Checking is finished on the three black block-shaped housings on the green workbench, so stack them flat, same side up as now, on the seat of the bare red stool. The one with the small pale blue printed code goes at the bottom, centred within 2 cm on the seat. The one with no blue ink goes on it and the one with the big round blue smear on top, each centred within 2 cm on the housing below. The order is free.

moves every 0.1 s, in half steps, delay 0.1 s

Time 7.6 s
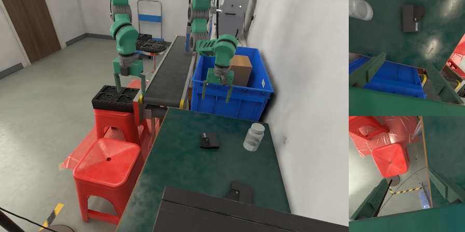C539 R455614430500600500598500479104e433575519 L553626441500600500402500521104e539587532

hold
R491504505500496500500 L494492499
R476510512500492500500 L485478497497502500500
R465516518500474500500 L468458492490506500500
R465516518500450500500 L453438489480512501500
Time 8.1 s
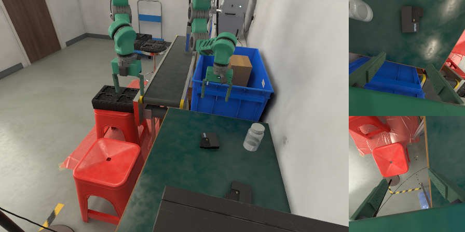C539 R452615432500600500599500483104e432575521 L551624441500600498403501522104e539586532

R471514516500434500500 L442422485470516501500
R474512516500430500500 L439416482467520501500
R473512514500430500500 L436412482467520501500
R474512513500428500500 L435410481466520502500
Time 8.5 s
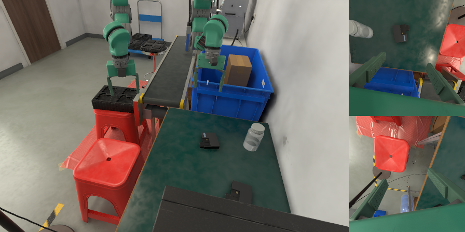C539 R446618435500600500596500528104e429577525 L539608437498598478406506533104e538587536

R474512513500428500500 L434410482466520502500
R474512513500428500500 L435410483466522502500
R473512514501430502500 L435412483466520502500
R476512515500430500500 L438416484468518502500
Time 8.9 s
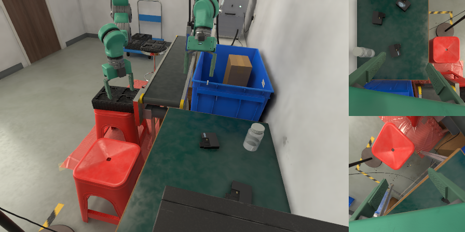C539 R441621438500600500570499572104e427577529 L526589434493589456412515544104e539587538

R474510513498430501500e494502512 L449428488476514502500e501494492
R473512514500428500500 L462446492486508501500
R474512513500428500500 L478470495
R473512514500428500500 L490488498
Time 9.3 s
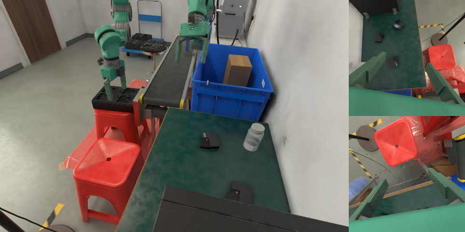C539 R436623441500600500526500597104e426577533 L516576432488582444415521549104e539587537

R474510513500430500500 L497498500500502500500
R476512515500430500500
R473514514500428500500
R471514516500428500500
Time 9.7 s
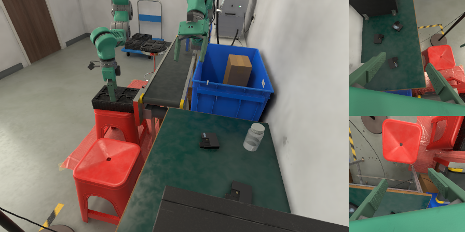C539 R430625444500600500476500597104e424577536 L515575431487582444416521549104e538586536

R470514517500444500500
R465514518498466501500
R473512514500486500500
R486508509500496500500
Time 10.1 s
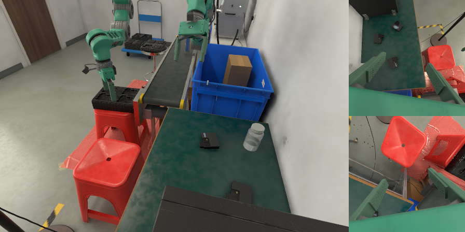C539 R424628447500600500444500583104e423577540 L515575431487582444416521549104e538587536

L502498499
hold
hold
hold
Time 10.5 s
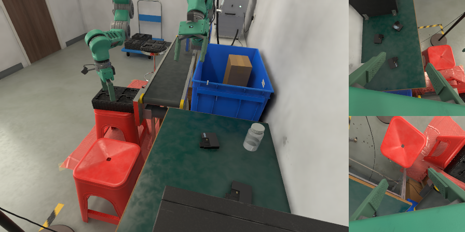C539 R423629448500600500444500583104e423577542 L516575431488582444416521549104e538586535

B501500505
B503500514
B505500523
B507500532
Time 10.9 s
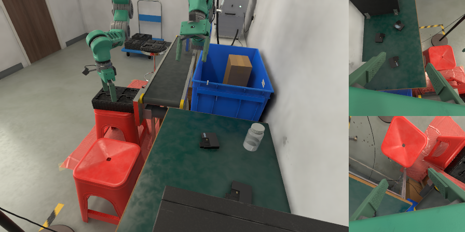C539 R425629445500600500442500581104e423577540 L519575432489582444414521547104e539586536

B508500540
B510500548
B512500555
B513501562
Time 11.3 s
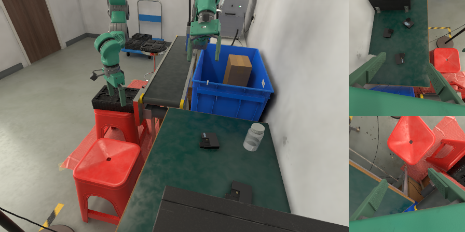C539 R438629435500600500432500573104e423577530 L532575434496582443409521536104e539586539

B514501568
B515501572
B516501576
B517501580
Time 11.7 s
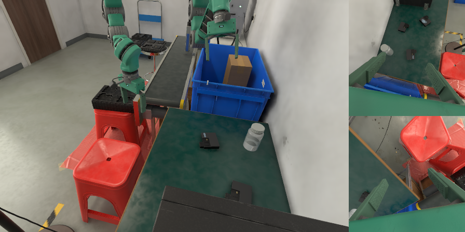C539 R461629423500600500418500557104e427577513 L554575441508582443404521516104e538586545

B517501581
B517501581
B517501582
B517501581
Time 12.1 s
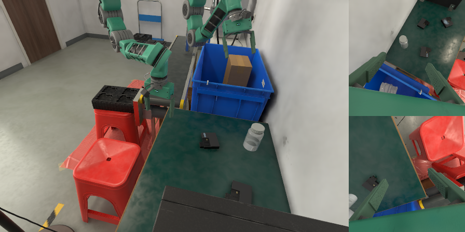C539 R491629414500600500407500536104e436577494 L577575454522582447402521492104e536586552

B516501578
B516501575
B515500570
B514500565
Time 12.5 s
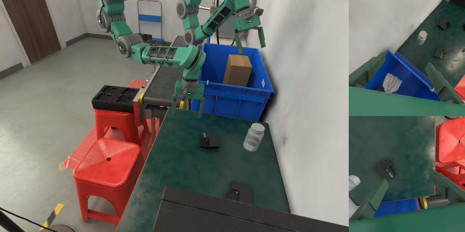C539 R521629414500600500401500513104e449577477 L595575472533582453407521470104e533586558

B512501559
B511501552
B509500545
B508500537
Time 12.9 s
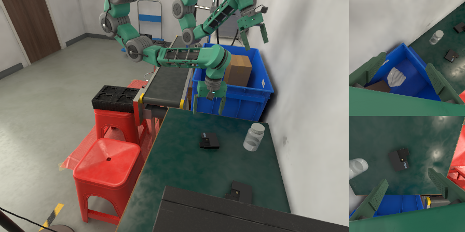C539 R543629417500600500400500496104e462577468 L605575488541582460414521454104e529586562

B506500528
B504500519
B502500510
hold
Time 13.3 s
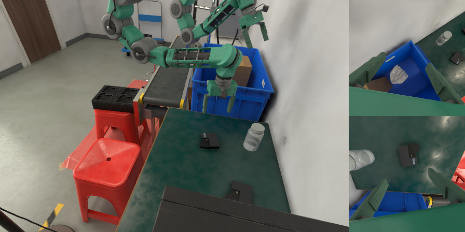C539 R552629420500600500401500488104e468577463 L609575495544582463417521448104e527586563

hold
hold
hold
hold
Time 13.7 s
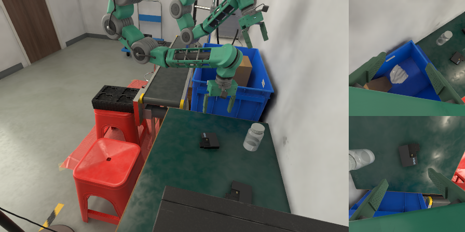C539 R552629420500600500401500488104e468577463 L609575495544582463417521448104e527586563

R500504500 L500504500
R500516500e500516500 L500516500e500516500
R500534500e500534500 L500534500e500534500
R500550500e500546500 L500550500e498546501
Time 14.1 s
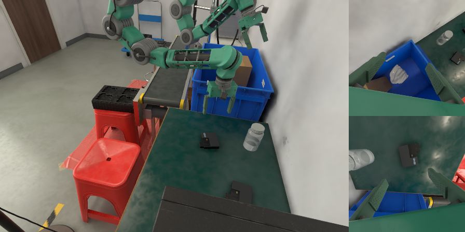C539 R552631420500600500401500488104e468578463 L609577495544582463417521448104e527587563

R500554500e500548500 L500552500e497548503
R500552500e500548500 L500552500e497548503
R500546500e500548500 L500546500e500548500
R500540500e500546500 L500540500e503546497
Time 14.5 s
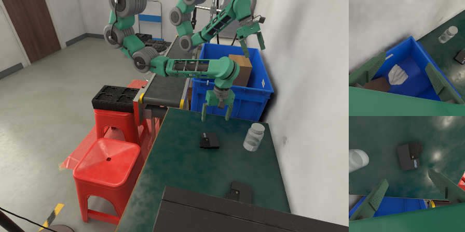C539 R552642420500600500401500488104e468588463 L609588495544582463417521448104e526597564

R500526500e500536500 L500526500e506536495
hold
hold
hold
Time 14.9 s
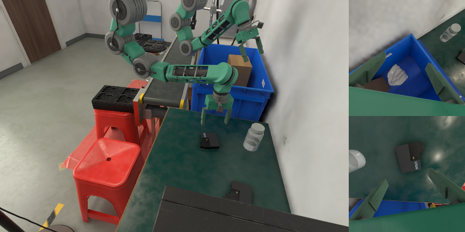C539 R552646420500600500401500488104e468595463 L609592495544582463417521448104e527604563

hold
R500502500
hold
R498508494
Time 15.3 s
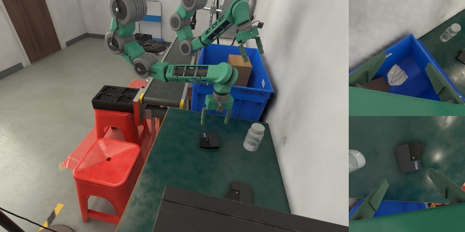C539 R552647420500600500401500488104e468595463 L609592495544582463417521448104e527604563

R494516489
R490526482500506500500
R488532476500512500500
R487534477500510500500
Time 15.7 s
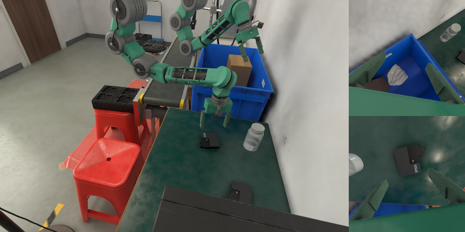C539 R551650418500600500400500491104e468596463 L609592495544582463417521448104e527604563

R490526482
R494514489
hold
hold
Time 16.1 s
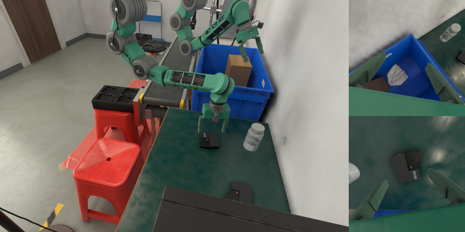C539 R549655414500600500400500494104e468598463 L609592495544582463417521448104e527604563

R500502500
hold
R500506500
R500520500
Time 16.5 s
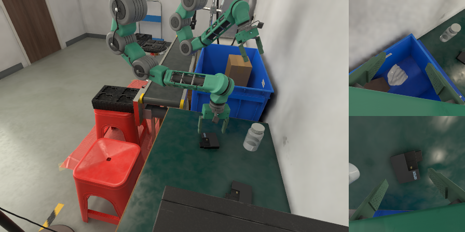C539 R549655414500600500400500494104e468598463 L609593495544582463417521448104e527604563

R500538500
R500556500
R500558500
R500548500
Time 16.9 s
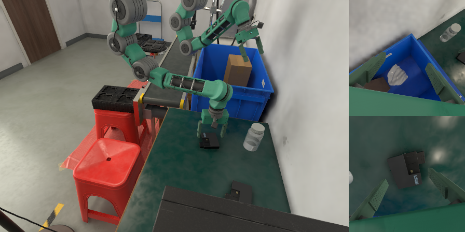C539 R549664414500600500400500494104e468599463 L609593495544582463417521448104e527604563

R500532500
hold
hold
hold
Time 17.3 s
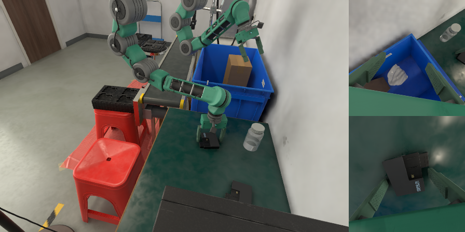C539 R549669414500600500400500494104e468601462 L609592495544582463417521448104e527604563

R500500500
R500500500500500500460
R500500500500500500460
R500500500500500500460
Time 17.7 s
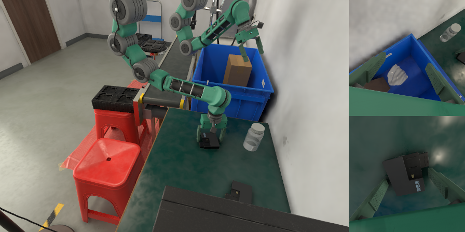C539 R549669414500600500400500494104e468601463 L609593495544582463417521448104e527604563

hold
hold
R500500500500500500460
R500500500500500500460
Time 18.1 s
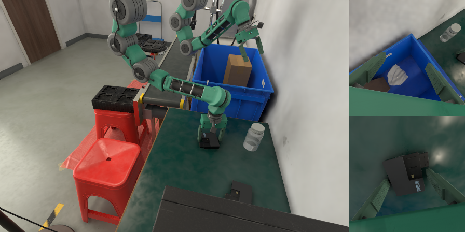C539 R549669414500600500400500494090e468601463 L609593495544582463417521448104e527604563

R500500500500500500460
R500500500500500500460
R500500500500500500490
R500500500500500500490
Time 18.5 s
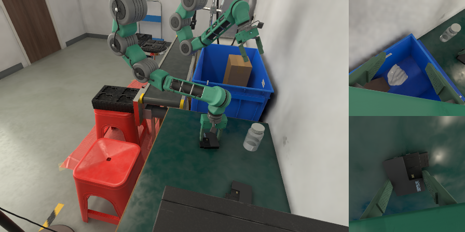C539 R549669414500600500400500494073e468601463 L609593495544582463417521448104e527604563

R500490500500500500490
R500474500
R502454499
R500440500
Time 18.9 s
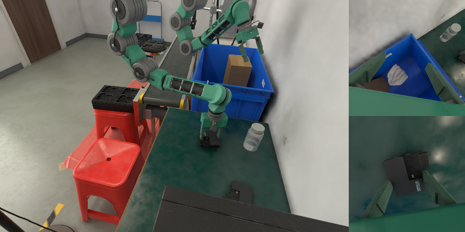C539 R549666414500600500400500494073e467601463 L609593495544582463417521448104e527604563

R500442500
R500456500
R500476500
hold
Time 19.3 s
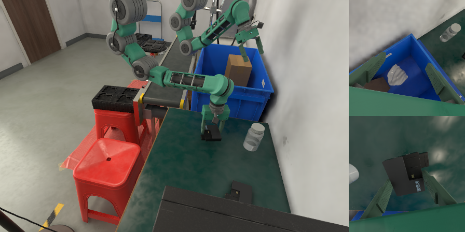C539 R549656414500600500400500494073e468598463 L609593495544582463417521448104e527604563

R500498500
hold
hold
R484500493
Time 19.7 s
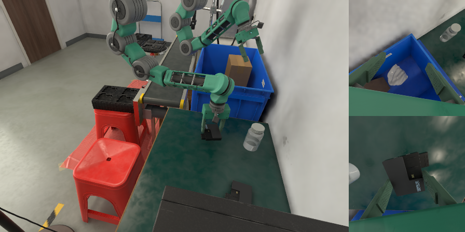C539 R549655414500600500400500494073e468598462 L609593495544582463417521448104e527604563

R465500482
R435500468500502500500
R415500459
R402500453500504503500
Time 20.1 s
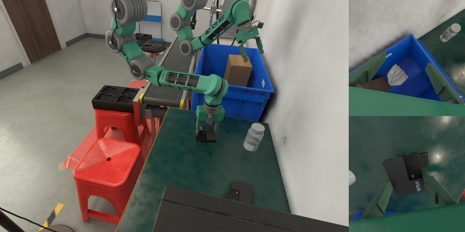C539 R540655410501600500400501494073e464598464 L609592495544582463417521448104e527604563

R400500450500504503500
R399500448500504500500e466490522 Le500502500
R397500450500506500500
R395500454498506501500
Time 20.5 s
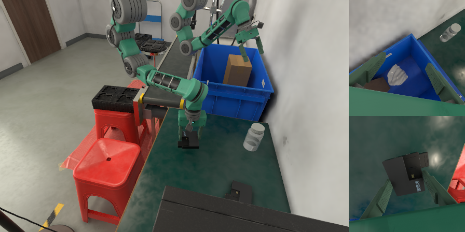C539 R519655399501600501400501497073e456598468 L609592495544582463417521448104e527604563

R395500457498506501500
R393500463500506503500
R392500469500506503500
R389500474
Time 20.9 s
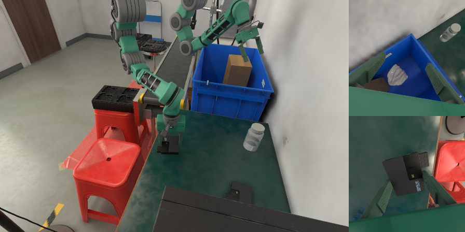C539 R498655391500600501400500502073e452597473 L609593495544582463417521448104e527604563

R388500483498504501500
R387500491498506501500
R389500503501506502500e501504533
R390500517501506502500e505516537 Le503502497
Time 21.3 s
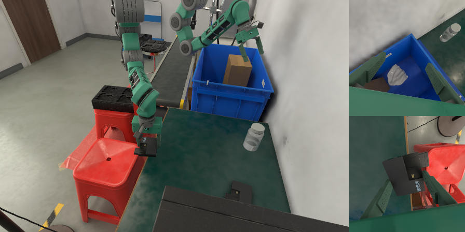C539 R475655388500600500400500505073e450596479 L609593495544582463417521448104e527604563

R394500532501506502500
R398502549501506502500
R406506561501506502500
R416524568500506503500
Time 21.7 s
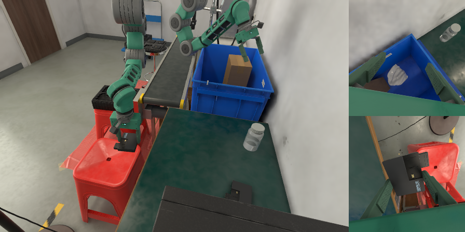C539 R453655395501600500400501509073e452597488 L609592495544582463417521448104e527605563

R425542569500506503500
R432562563500506500500
R437574556500506500500
R444584551
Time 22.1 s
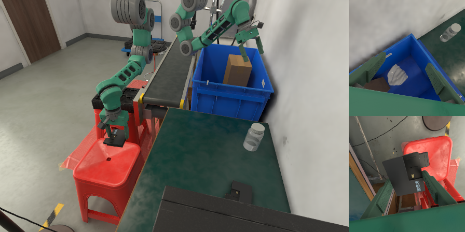C539 R438664409501600500401501513073e459595500 L609592495544582463417521448104e527605563

R448588550501504502500
R450592546501506502500
R453592541498506501500
R455594539498506501500
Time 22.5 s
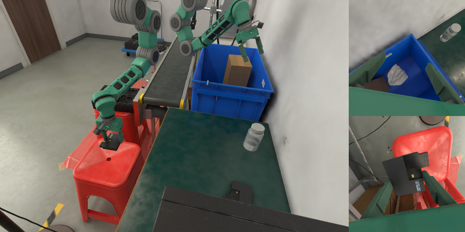C539 R427683419500600501401500517073e466597501 L609592495544582463417521448104e527605563

R456596538498506501500
R458598537
R459598536500504503500
R461596534
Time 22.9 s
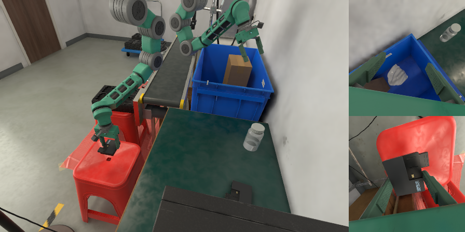C539 R418703426501600500402500520073e471601496 L609592495544582463417521448104e527605563

R464590532
R471572524
R480550516
R491524508500500500500
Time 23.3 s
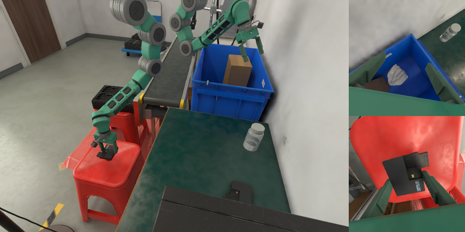C539 R412719432500600500402500521073e470606489 L609593495544582463417521448104e527605563

hold
R499500498
R499500498
hold
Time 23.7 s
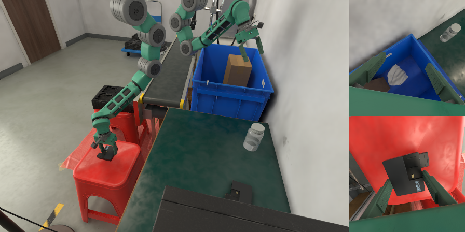C539 R411722433500600500402500521073e470607487 L609593495544582463417521448104e527605563

hold
R498518501
R498536501
R497548503
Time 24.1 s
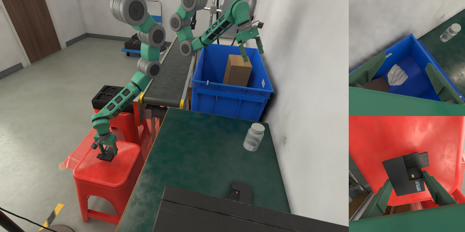C539 R411724433500600500402500521073e469608487 L609592495544582463417521448104e527605563

R497548503
R498540501
R500526500500500500531
R500512500
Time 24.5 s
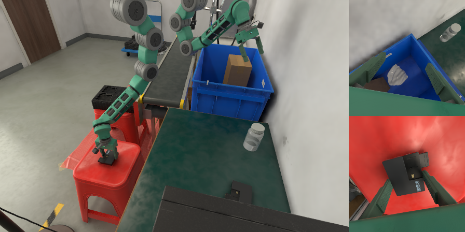C539 R410733434500600500402500521073e466610483 L609593495544582463417521448104e527605563

R500504500
hold
hold
hold
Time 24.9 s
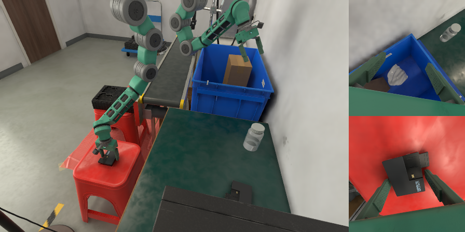C539 R410734434500600500402500521090e465611482 L609593495544582463417521448104e527605563

hold
hold
hold
hold
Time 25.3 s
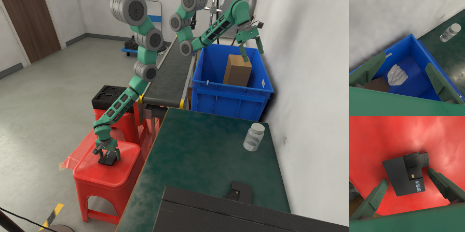C539 R410734434500600500402500521104e465611482 L609593495544582463417521448104e527605563

R500480500
R502458499
R507430497
R516410492
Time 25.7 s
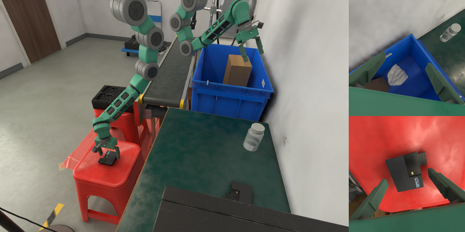C539 R411728433500600500402500521104e467610484 L609593495544582463417521448104e527605563

R528398480500502500500
R541400472
R550402467500504500500e504476553
R556406465
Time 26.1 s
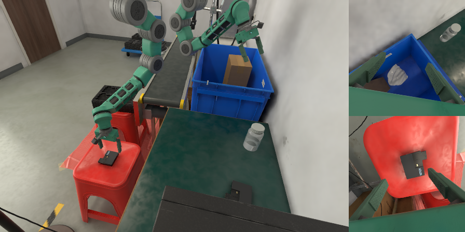C539 R417708429500600500402500522104e472604493 L609593495544582463417521448104e527605563

R560408459500504500500
R564412458502504499500
R567418456500504497500
R570422453500504497500
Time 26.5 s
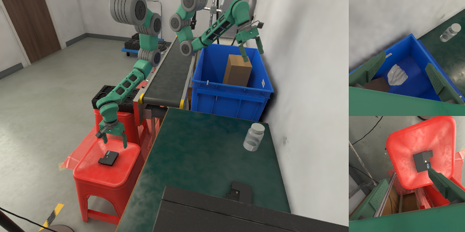C539 R429689421499600500403499525104e468599503 L609593495544582463417521448104e527605563

R576426451500504497500
R579430448502504499500
R582436446500504500500
R585442443499504498500
